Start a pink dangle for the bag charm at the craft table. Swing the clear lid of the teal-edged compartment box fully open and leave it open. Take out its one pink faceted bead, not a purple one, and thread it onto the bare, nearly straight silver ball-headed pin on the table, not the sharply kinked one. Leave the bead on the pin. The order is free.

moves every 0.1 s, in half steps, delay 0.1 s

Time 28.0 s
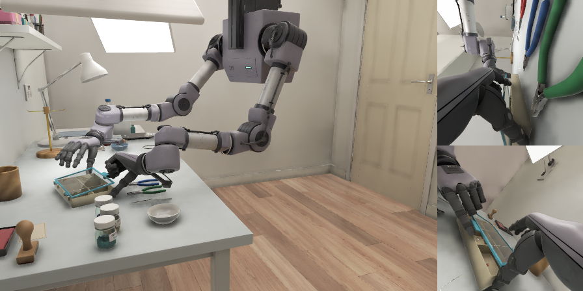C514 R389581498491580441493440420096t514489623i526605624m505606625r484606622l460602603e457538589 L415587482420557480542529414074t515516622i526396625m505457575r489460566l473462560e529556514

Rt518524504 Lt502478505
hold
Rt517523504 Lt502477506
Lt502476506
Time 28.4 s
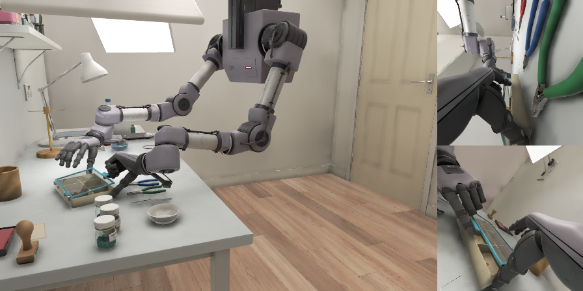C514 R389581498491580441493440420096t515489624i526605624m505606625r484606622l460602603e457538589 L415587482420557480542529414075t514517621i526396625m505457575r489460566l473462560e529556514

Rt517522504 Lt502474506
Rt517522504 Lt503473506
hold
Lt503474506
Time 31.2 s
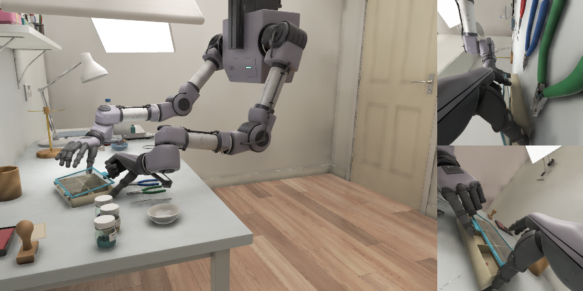C514 R389581498491580441493440420096t515488623i526605624m505606625r484606622l460602603e457538589 L415587482420557480542529414073t515515622i526396625m505457575r489460566l473462560e529556514

Rt517521504 Lt502477505
Lt502477506
Lt502478506
hold
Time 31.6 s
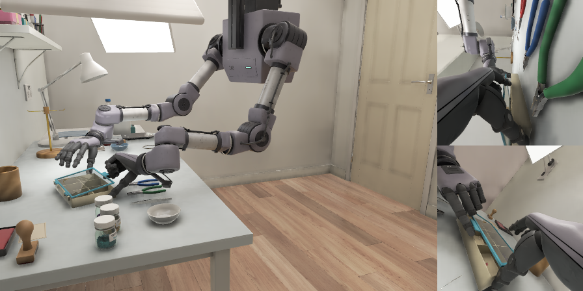C514 R389581498491580441493440420096t515488623i526605624m505606625r484606622l460602603e457538589 L415587482420557480542529414075t515516621i526396625m505457575r489460566l473462560e529556514

hold
R513502488t517521504 L491498511t503476506
R512502489 L492498509t503476506
R509502492 L495496506
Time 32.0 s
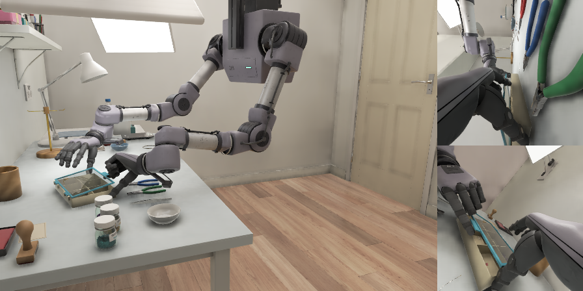C514 R388581498491580441493440420096t515488623i526605624m505606625r484606622l460602603e457538589 L415587482420557480542529414072t515514622i526396625m505457575r489460566l473462560e529556514

R507500495 L496496505t502476505
R505500497 L497498503
R504498498 L500498500
R502498501t512519503 L501496498
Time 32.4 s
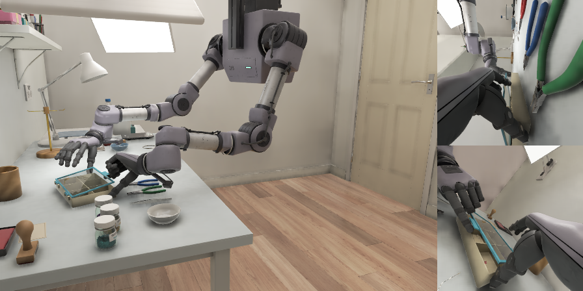C514 R388580499492580440492440421096t521491624i526605624m505606625r484606622l460602603e457538590 L416586481420557480542529414067t515509624i526396625m505457575r489460566l473462560e530556513

R499494504t509517503 L503494497t502482503
R491486513t507513502 L503490497t501484503
R485474521t505509501 L502484494t501487503
R478466529t504505500 L501476496502500501500t501490502
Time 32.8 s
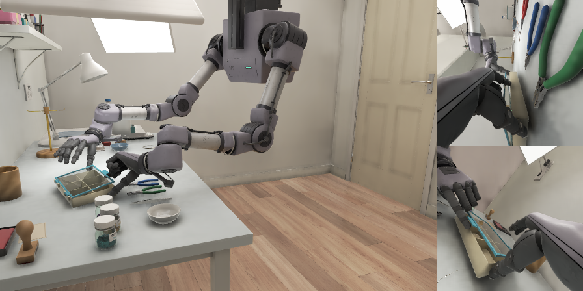C514 R385576503493579439491439421089t527502626i526605624m505606625r484606622l460602603e456539592 L417584479420557481542530414057t516498627i526396625m505457575r489460566l473462560e531556511

R474460536t502499500 L501468496503496500500t500496501
R477458539t494494499 L501468496507488498500t500502500
R484458539t489488498 L503472497511480496500t499513497
R492456540t489488497 L503476500514476496500t499515497
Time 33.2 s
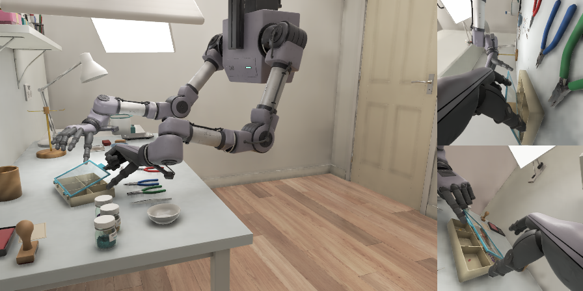C514 R381568510492579439491438422094t522497626i526605624m505606625r484606622l460602603e455541597 L417578478423559477549533420058t516500626i526396625m505457575r489460566l473462560e532557513

R493458539 L501476498514474496500t499512497
R494466529 L495468493508478499500
R496478520t499498499 L486458488503482505500
R499488510 L476454482499486507500
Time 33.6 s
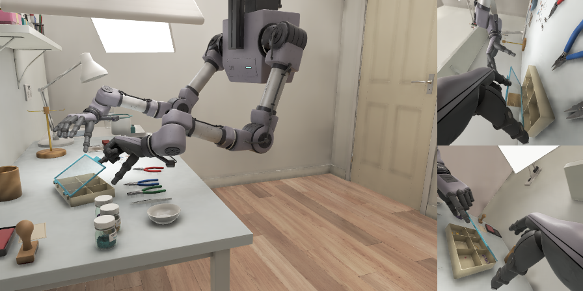C514 R380560517492579439490438422096t516488623i526605624m505606625r484606622l460602603e455543601 L416570476427561468562539432070t515512623i526396625m505457575r489460566l473462560e531558519

L470458479496490507500t500501500
L466460476495490509500
L464464471495490509500
L461470472498490509500
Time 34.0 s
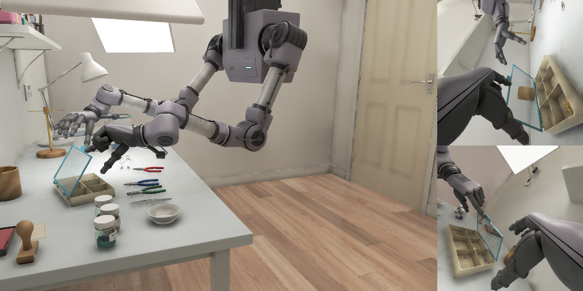C514 R380560517492579439490438422096t516488623i526605624m505606625r484606622l460602603e455544602 L409562471426556462564541435071t515512623i526396625m505457575r489460566l473462560e524556518

L458476469496490510500
L457484468495490509500
L455490466496490507500
L453494465496490507500
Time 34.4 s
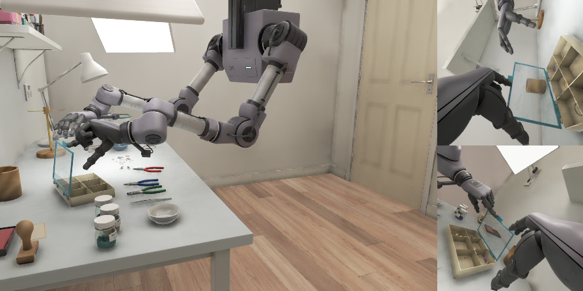C514 R380560517492579439490438422096t516487623i526605624m505606625r484606622l460602603e455544601 L399558463426550455566543439071t515512623i526396625m505457575r489460566l473462560e516551514

L455500466496492507500
L459506468
L464508471499498502500
L473506476
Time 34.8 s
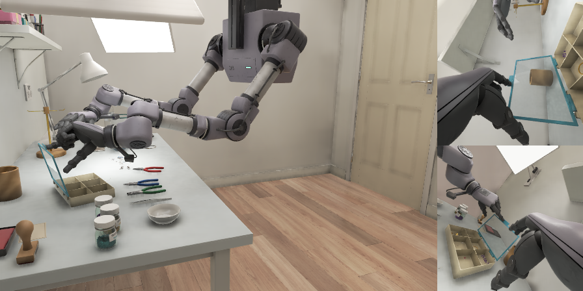C514 R380560517492579439490438422096t516487623i526605624m505606625r484606622l460602603e455544601 L390559456426546451567545441071t515512623i526396625m505457575r489460566l473462560e509544509

L483506486
L489506491
L491506492
L492502493
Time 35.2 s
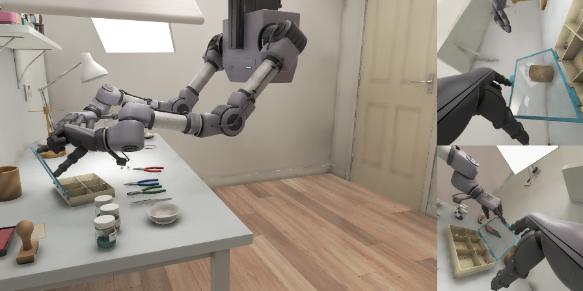C514 R380560517493579439490438422096t516487623i526605624m505606625r484606622l460602603e455544601 L387560453426546451567545441071t515512623i526396625m505457575r489460566l473462560e506541506

L495502496
hold
hold
hold
hold
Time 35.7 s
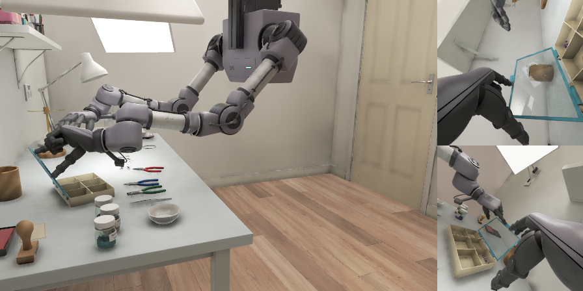C514 R380560517493579439490438422096t516487623i526605624m505606625r484606622l460602603e455544601 L386560453426546451567545441070t515512623i526397625m505457575r489460566l473462560e505540505

hold
Li500498499
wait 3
Li501496498
Li501495498
hold
Li501494498
hold
Li500497499
Li500502501
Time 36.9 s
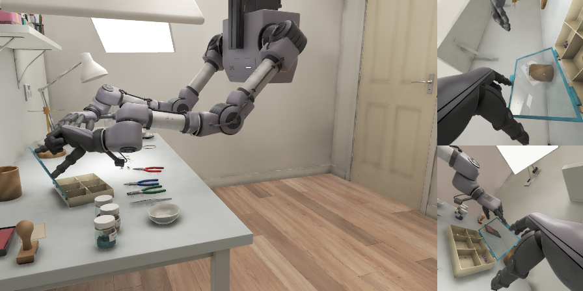C514 R380560517493579439490438422096t516487623i526605624m505606625r484606622l460602603e455544601 L386560453426546451567545441072t515512623i526394624m505457575r489460566l473462560e505540505

hold
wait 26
R500496500 L500496500
R500482500e498482499 L500482500e500482500
R498466499e498464499 L499466502e500464500
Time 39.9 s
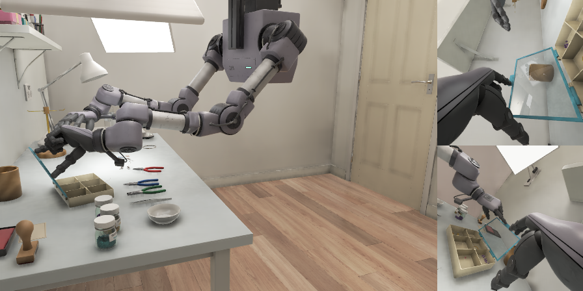C514 R380559517493579439490438422096t516487623i526605624m505606625r484606622l460602603e455542601 L386559453426546451567545441071t515512623i526395625m505457575r489460566l473462560e505539505

R498454499e498456499 L498454499e499458502
R500456500e500460500 L500456500e499460502
R502462501e500460500 L500462500e500460500
R500476500e500466500 L500476500e500466500
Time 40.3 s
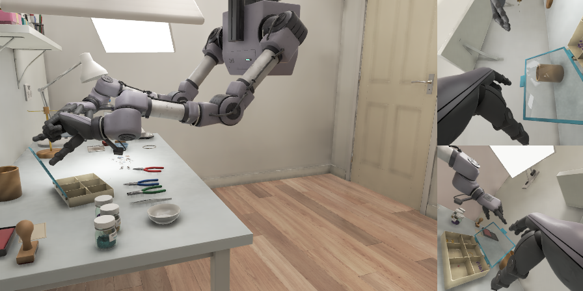C514 R380549517493579439490438422096t516487623i526605624m505606625r484606622l460602603e455533601 L386549453426546451567545441071t515512623i526395625m505457575r489460566l473462560e505530505

hold
hold
R502500501
hold
